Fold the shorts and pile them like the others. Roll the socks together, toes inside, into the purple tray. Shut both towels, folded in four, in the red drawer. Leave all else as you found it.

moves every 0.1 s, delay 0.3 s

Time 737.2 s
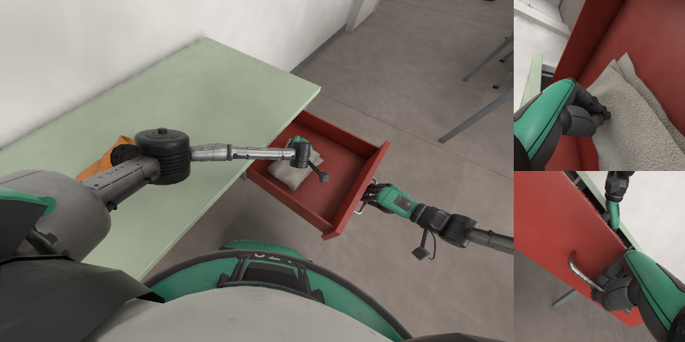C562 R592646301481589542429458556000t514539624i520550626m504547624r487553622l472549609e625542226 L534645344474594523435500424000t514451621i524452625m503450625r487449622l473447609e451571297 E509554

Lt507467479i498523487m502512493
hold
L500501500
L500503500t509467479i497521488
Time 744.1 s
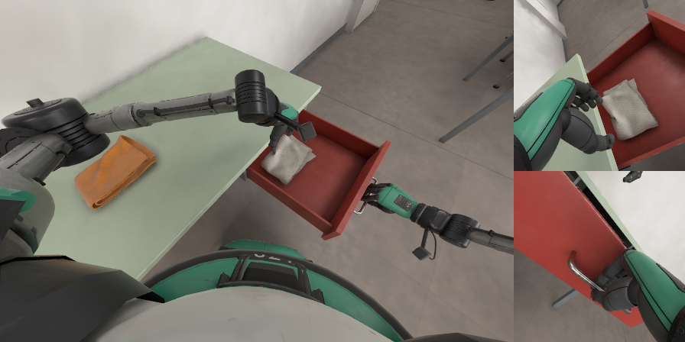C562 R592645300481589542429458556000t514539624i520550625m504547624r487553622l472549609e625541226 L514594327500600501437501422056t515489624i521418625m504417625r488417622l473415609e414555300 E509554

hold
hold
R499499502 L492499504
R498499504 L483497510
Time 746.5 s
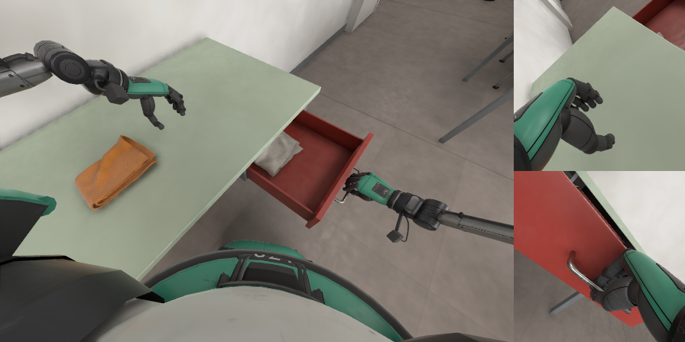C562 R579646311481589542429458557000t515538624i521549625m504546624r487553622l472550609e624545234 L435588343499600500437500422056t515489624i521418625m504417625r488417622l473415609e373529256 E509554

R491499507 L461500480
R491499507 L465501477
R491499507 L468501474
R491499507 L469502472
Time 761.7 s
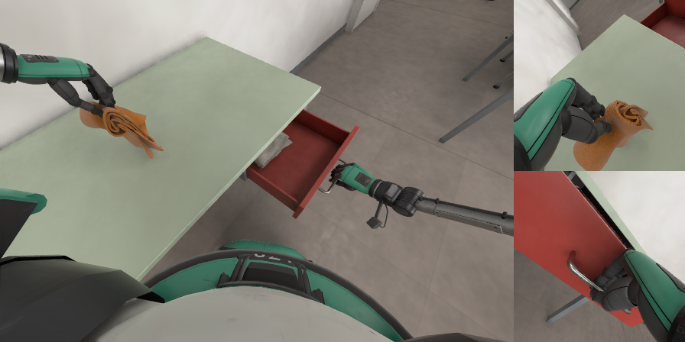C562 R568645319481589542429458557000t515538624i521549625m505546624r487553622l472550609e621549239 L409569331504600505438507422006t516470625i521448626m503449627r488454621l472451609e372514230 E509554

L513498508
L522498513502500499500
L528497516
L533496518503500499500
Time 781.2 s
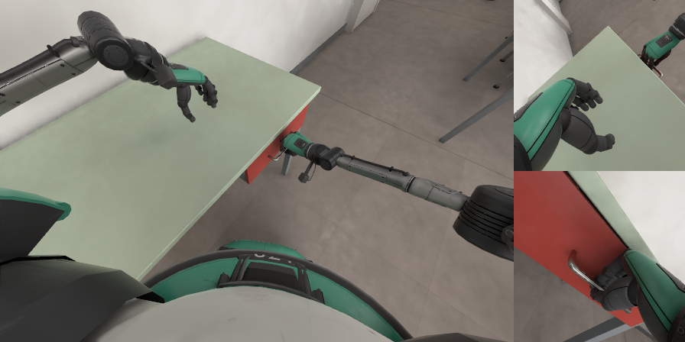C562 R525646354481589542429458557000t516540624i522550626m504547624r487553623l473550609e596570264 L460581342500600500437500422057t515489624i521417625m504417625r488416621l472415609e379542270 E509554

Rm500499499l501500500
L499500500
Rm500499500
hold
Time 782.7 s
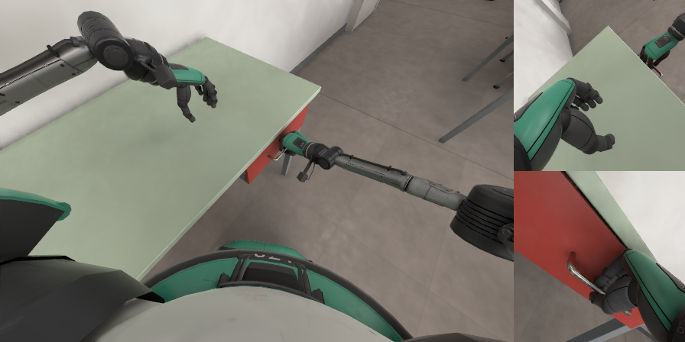C562 R524645355481589542430457557001t516534624i522552626m504547622r487556622l474554609e595571264 L460581342500600500437500422057t515489624i521417625m504417625r488416621l472415609e379542270 E509554

Rm500526502l500504500
Rm500525502
Rm500524502
Rm500524502
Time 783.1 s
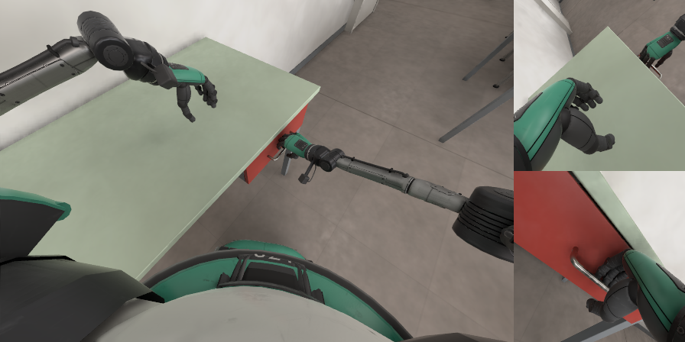C562 R525647354481588542430457557029t515522624i521570626m504561622r488569621l473570609e596571264 L460580342500600500438500422057t515489624i521417625m504417625r488416621l472415609e378542270 E509554

R490492506
R490492506m500522501
R491492506
hold
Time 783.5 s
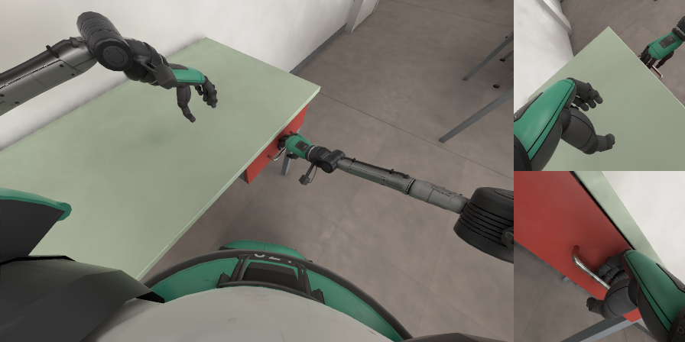C562 R526647354480588543431457557031t515523625i521570626m504570625r487570621l473572610e596571263 L460580342500600500438500422057t515489624i521417625m504417625r488416621l472415609e378542270 E509554

R491493505
R492493505
R492493505
R492493505m500519501
R492493504
hold
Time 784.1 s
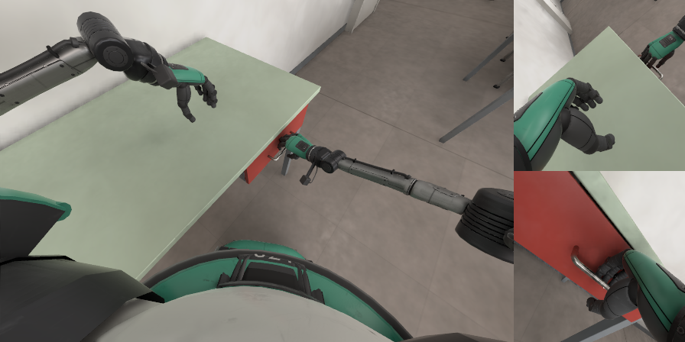C562 R526647353480588543430457557032t515523625i521570626m504571625r487570621l473572610e596571263 L460581342500600500438500422057t515489624i521417625m504417625r488416621l472415609e378542270 E509554

Rm500518501
hold
Rm500517501
hold
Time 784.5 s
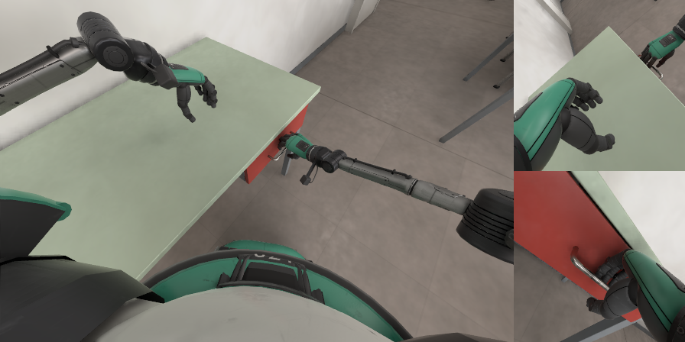C562 R526646353480588543430457557032t515523625i521570626m504572625r487570621l473572610e597571263 L460581342500600500438500422057t515489624i521417625m504417625r488416621l472415609e379542270 E509554

Rm500516501
R493492503
R494489501
R495486499m500515502
R497484497
R498483496m500513502e506505488
R500483495e506505487
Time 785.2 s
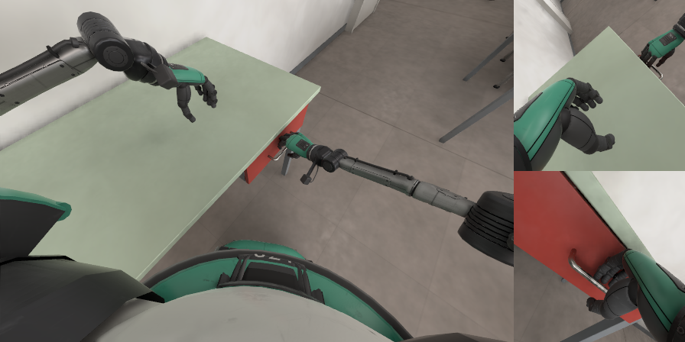C562 R526644353480588542430457557033t515523625i521570626m504572625r487570621l473572610e598571261 L460581342500600500438500422057t515489624i521417625m504417625r488416621l472415609e379542270 E509554

R500484495m500509501e505503489
R501486495m500505500e505501491
R502490496m500501500e504500493
R502494496m500497500
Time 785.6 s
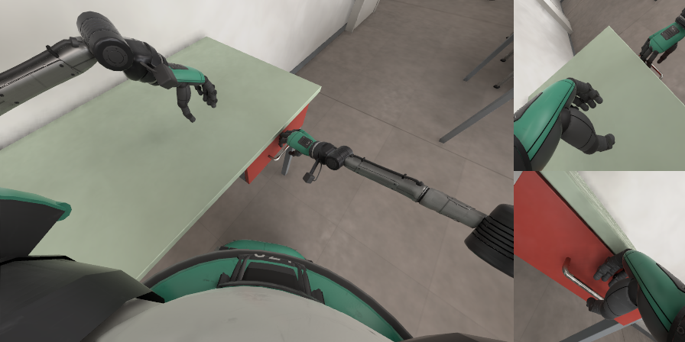C562 R527638350481589542430457557036t515523625i521570626m504579627r487570621l473572610e600573256 L460581342500600500438500422057t515489624i521417625m504417625r488416621l472415609e379542270 E509554

Rm500490499
R501499499m500490499
Rm500493499
Rm500497499
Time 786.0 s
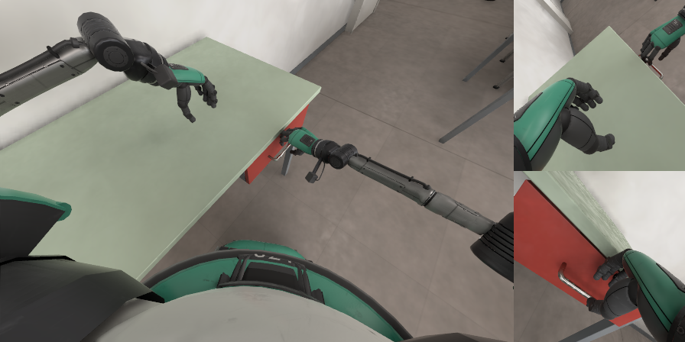C562 R527634349481589542429458557036t515523625i521570626m504580627r487570621l473572610e602574253 L460581342500600500438500422057t515489624i521417625m504417625r488416621l472415609e379542270 E509554

R501499499t500498500i500502500m500501499r500502500l500503500
R504495496t500492500i500508500m500507500r500508500l500508500
R509490492t500487500i500513500m500513500r500513500l500510500
R515483488t500484500i500516500m500516500r500516500l500515499
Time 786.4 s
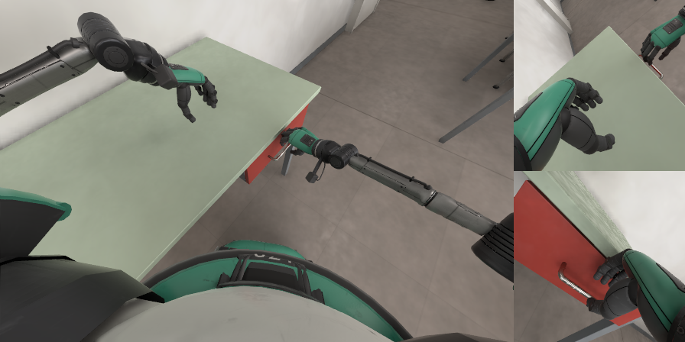C562 R528634349481589542429458557032t515523625i521570626m504571626r487571621l473572610e602573253 L460581342500600500438500422057t515489624i521417625m504417625r488416621l472415609e379542270 E509554

R520477485t500487500i500513500m500513500r500513500l500512498
R522474482
R522474481l500503499
R523473481
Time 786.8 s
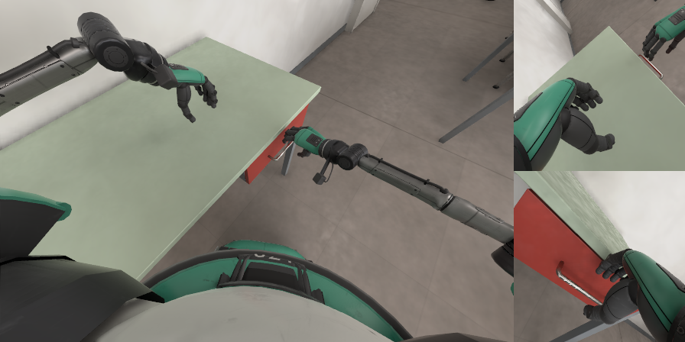C562 R532629345481589542429458557063t515508625i521586626m504586626r487586621l472588609e606571249 L460581342500600500438500422057t515489624i521417625m504417625r488416621l472415609e379542270 E509554

R523472481
R524473481
R523474481
R521475483
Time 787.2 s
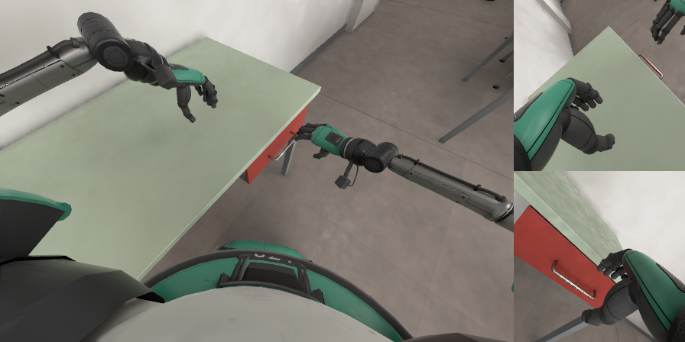C562 R542618337481589542429458557073t515503625i521591626m504591626r487591621l472593608e616561241 L460581342500600500438500422057t515489624i521417625m504417625r488416621l472415609e379542270 E509554

R518478485
R514483489
R510488492
R505493496
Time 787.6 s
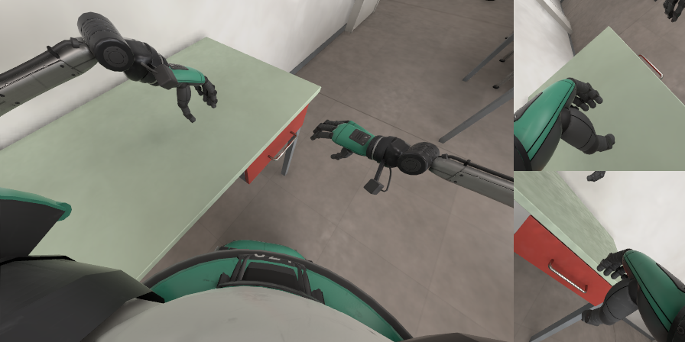C562 R551607330481588543429458557073t515503625i521591626m504591626r487591621l472593608e623548233 L460581342500600500438500422057t515489624i521417625m504417625r488416621l472415609e379542270 E509554

hold
hold
hold
E507498
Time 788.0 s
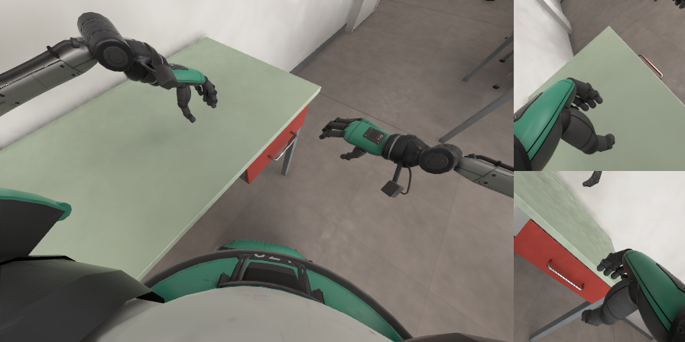C562 R555603327481589542429458557073t515503625i521591626m504591626r487591621l472593608e625542228 L460581342500600500438500422057t515489624i521417625m504417625r488416621l472415609e379542270 E509554

E527491
E557481
E591471
E620461
E642455
E652451
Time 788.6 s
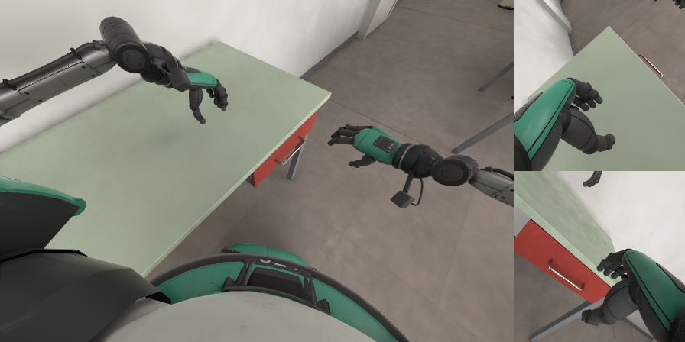C560 R563603321485589544435458563073t515503625i521591626m504591626r487591621l472593608e624543216 L470581344500600500431500427057t515489624i521417625m504417625r488416621l472415609e383542280 E514553

E651451
E639455
E615463
E583473
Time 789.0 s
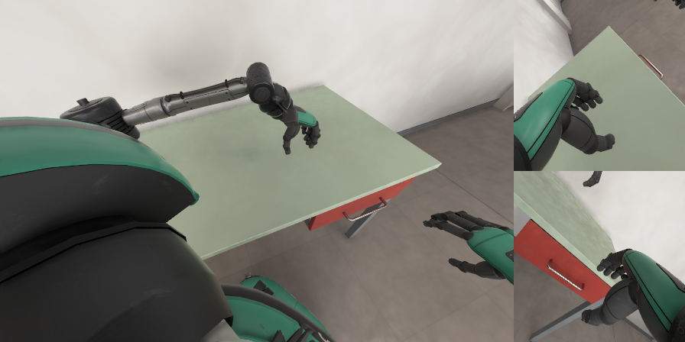C548 R600607272509589545477458588073t515503625i521591626m504591626r487591621l472593608e598547151 L533585340500600500404500474057t515489624i521417625m504417625r488416621l472415609e425546330 E545543

E548485
hold
hold
hold
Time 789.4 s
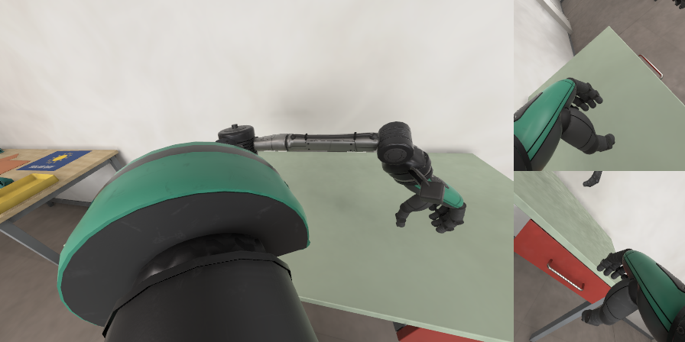C535 R608612213531589534524458587073t515503625i521591626m504591626r487591621l472593608e544551109 L584590306500600500403500526057t515489624i521417625m504417625r488416621l472415609e486551352 E575533

hold
hold
hold
hold
B498500505
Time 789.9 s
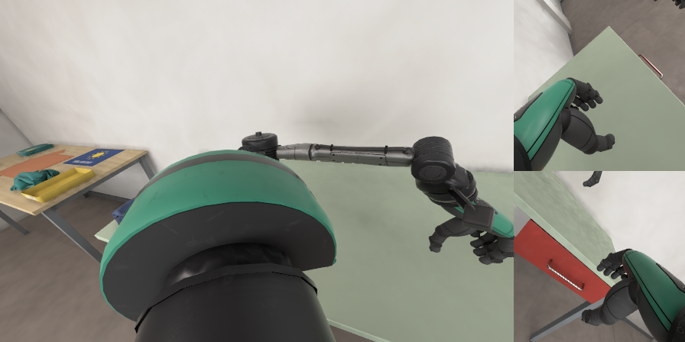C533 R606613204534589532531458585073t515503625i521591626m504591626r487591621l472593608e535552106 L590591299500600500406500534057t515489624i521417625m504417625r488416621l472415609e496552352 E580532

B496500513
B493501521
B491501529
B488501537
B486501544
B484501551
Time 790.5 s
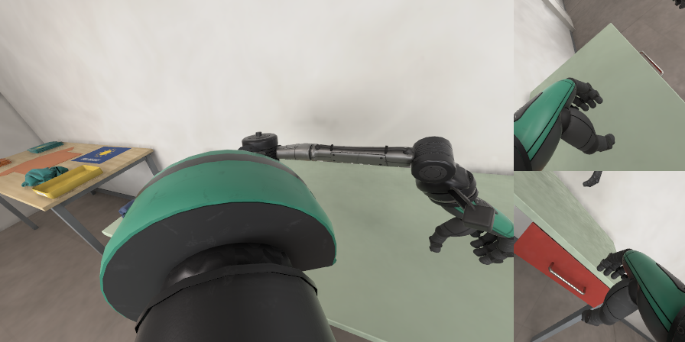C533 R606613204534589532531458585073t515503625i521591626m504591626r487591621l472593608e534552106 L590591299500600500406500534057t515489624i521417625m504417625r488416621l472415609e495552353 E580532

B482501558
B479501564
B477502570
B476501575
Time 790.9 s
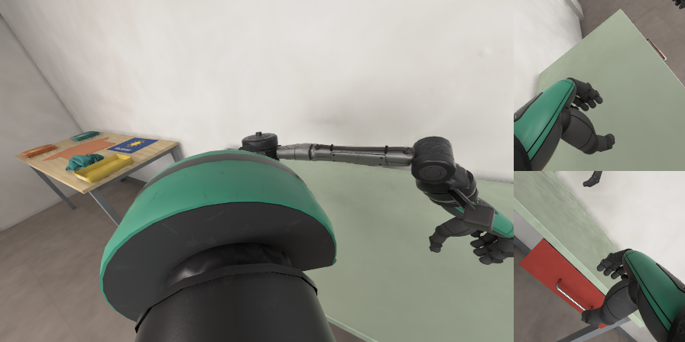C533 R606613204534589532531458585073t515503625i521591626m504591626r487591621l472593608e535552106 L590591299500600500406500534057t515489624i521417625m504417625r488416621l472415609e496552352 E580532

B475501578
B474501581
B473501584
B473501586
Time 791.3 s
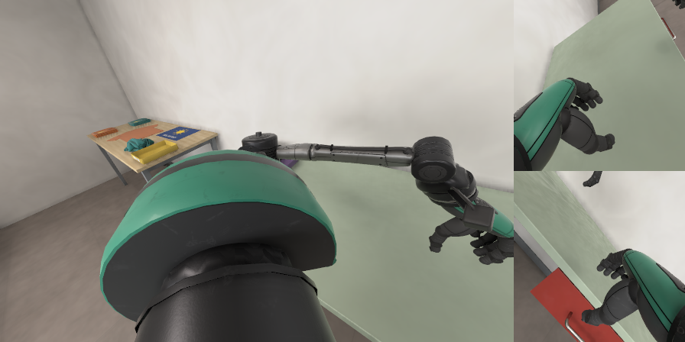C533 R606613204534589532531458585073t515503625i521591626m504591626r487591621l472593608e535552106 L590591299500600500406500534057t515489624i521417625m504417625r488416621l472415609e496552352 E580532

B473501587
B472501587
B472501586
B473501584
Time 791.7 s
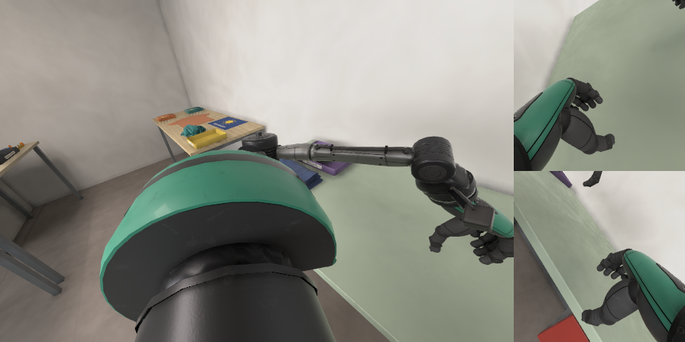C533 R606613204534589532531458585073t515503625i521591626m504591626r487591621l472593608e535552106 L590591299500600500406500534057t515489624i521417625m504417625r488416621l472415609e496552352 E580532

B474501582
B475501579
B476501575
B478501570
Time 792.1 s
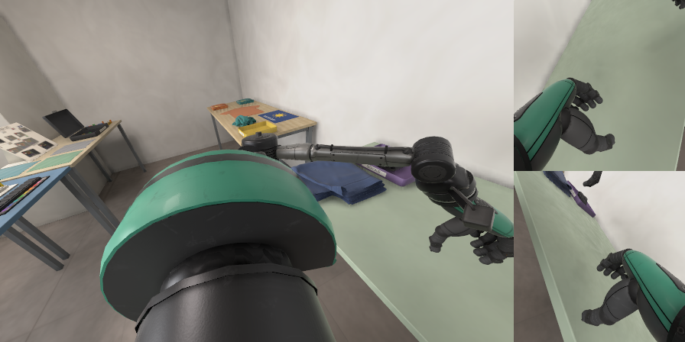C533 R606613204534589532531458585073t515503625i521591626m504591626r487591621l472593608e535552106 L590591299500600500406501534057t515489624i521417625m504417625r488416621l472415609e496552352 E580532

B479502565
B481502559
B483501552
B486500545
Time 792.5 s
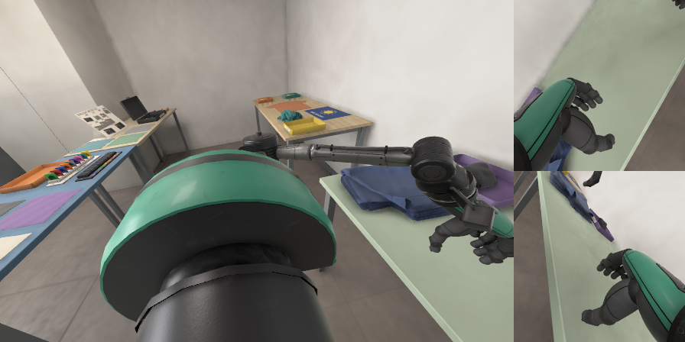C533 R606613204534589532531458585073t515503625i521591626m504591626r487591621l472593608e537552107 L590591299500600500406501534057t515489624i521417625m504417625r488416621l472415609e491552352 E580532

B488501538
B490501531
B493501522
B496500514
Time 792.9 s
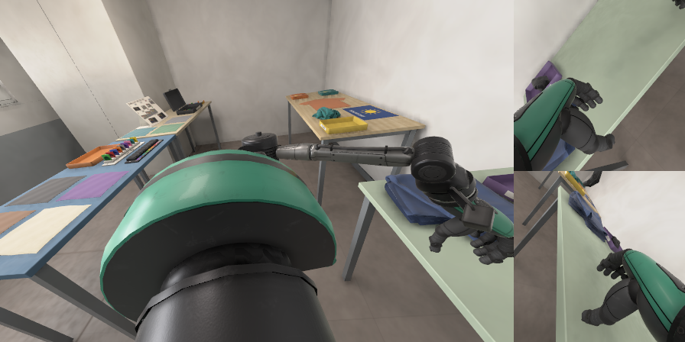C533 R606613204534589532531458585073t515503625i521591626m504591626r487591621l472593608e535552106 L590591299501600500406501534057t515489624i521417625m504417625r488416621l472415609e496552352 E580532

hold
hold
hold
hold
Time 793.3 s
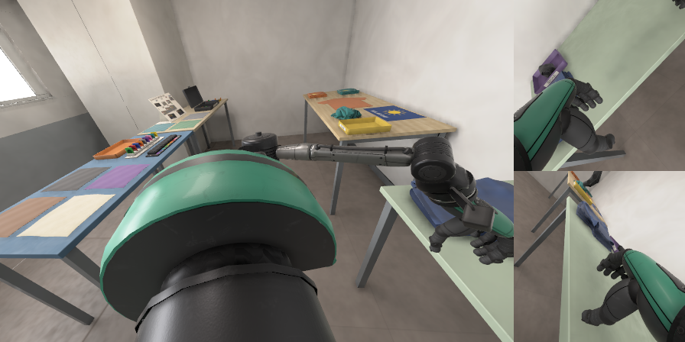C533 R606613204534589532531458585073t515503625i521591626m504591626r487591621l472593608e535552106 L590591299501600500406501534057t515489624i521417625m504417625r488416621l472415609e496552352 E580532

hold
E498500
E484500
E457500
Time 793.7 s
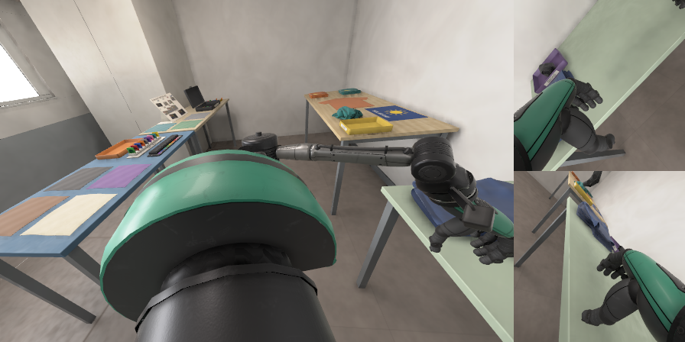C533 R606613204534589532531458585073t515503625i521591626m504591626r487591621l472593608e535552106 L590591299500600500406500534057t515489624i521417625m504417625r488416621l472415609e495552353 E580532

E423500
E391500
E367500
E355500
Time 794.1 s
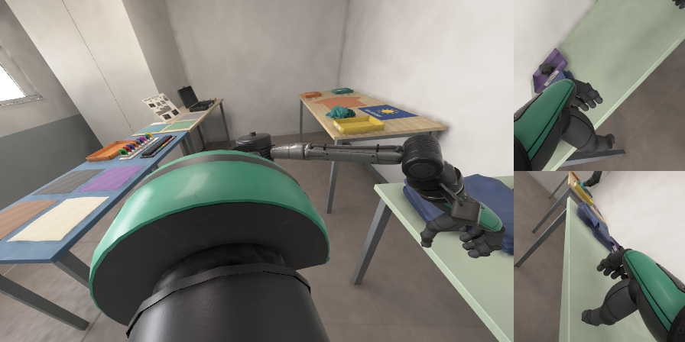C533 R607613210532589534526458587073t515503625i521591626m504591626r487591621l472593608e542552108 L586591304500600500404500528057t515489624i521417625m504417625r488416621l472415609e489552352 E576532

E356500
E371500
E397500
E433500
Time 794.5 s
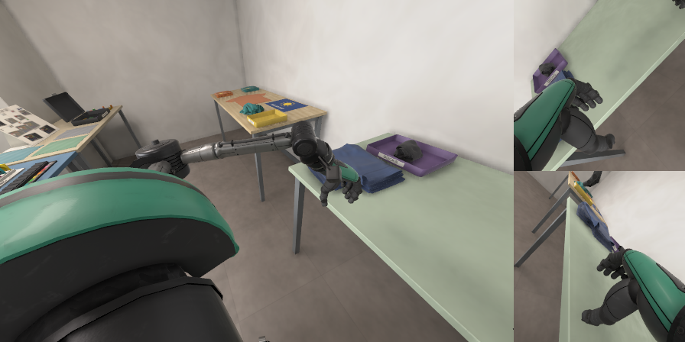C537 R602611265512589545481458589073t515503625i521591626m504591626r487591621l472593608e594551144 L538589336500600500402500478057t515489624i521417625m504417625r488416621l472415609e430551332 E548532

hold
hold
hold
hold
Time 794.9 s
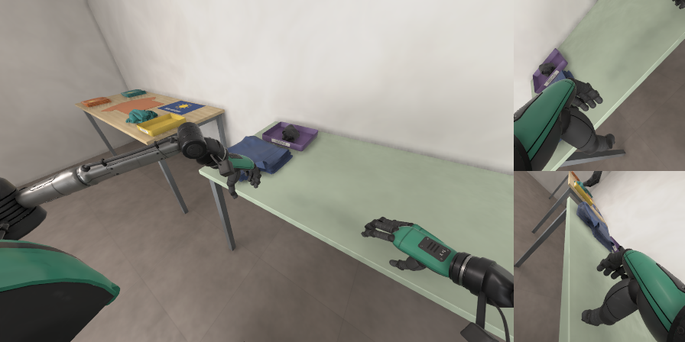C539 R573611309490589545442458570073t515503625i521591626m504591626r487591621l472593608e621550197 L483589342500600500423500436057t515489624i521417625m504417625r488416621l472415609e389550288 E520532

hold
hold
hold
hold
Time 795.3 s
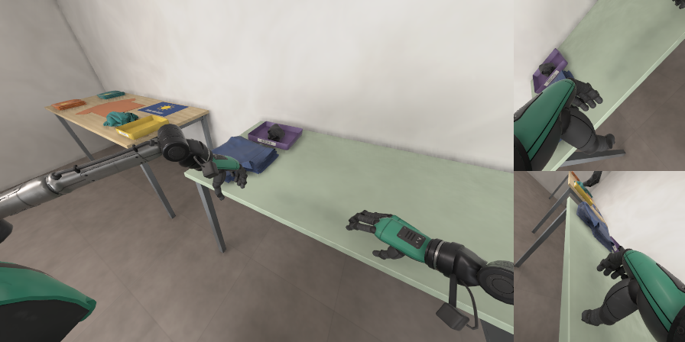C539 R569611312487589545439458567073t515503625i521591626m504591626r487591621l472593608e623550203 L477589341500600500427500432057t515489624i521417625m504417625r488416621l472415609e386550283 E517532

hold
hold
hold
hold
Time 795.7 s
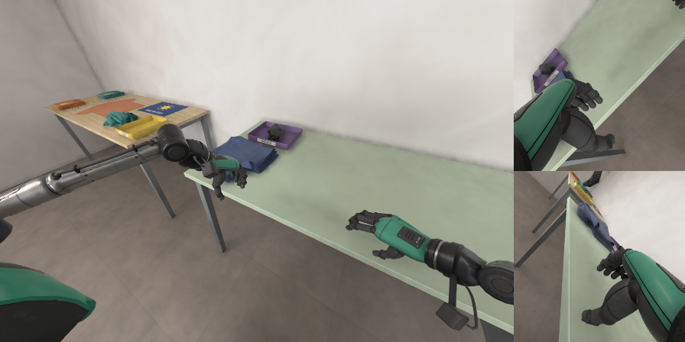C539 R569611312487589545439458567073t515503625i521591626m504591626r487591621l472593608e623550203 L477589341500600500427500432057t515489624i521417625m504417625r488416621l472415609e386550282 E517532

hold
hold
hold
hold
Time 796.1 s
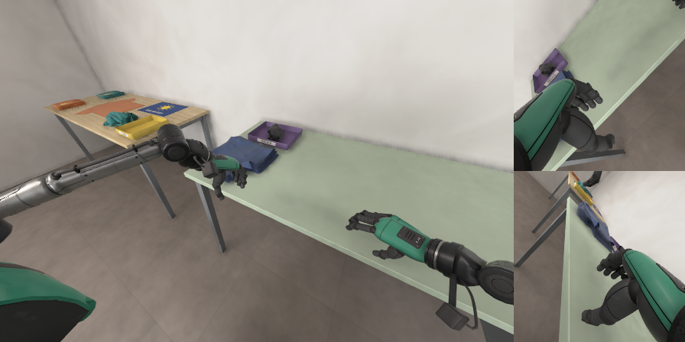C539 R569611312487589545439458567073t515503625i521591626m504591626r487591621l472593608e623550203 L477589341500600500427500432057t515489624i521417625m504417625r488416621l472415609e386550282 E517532

done
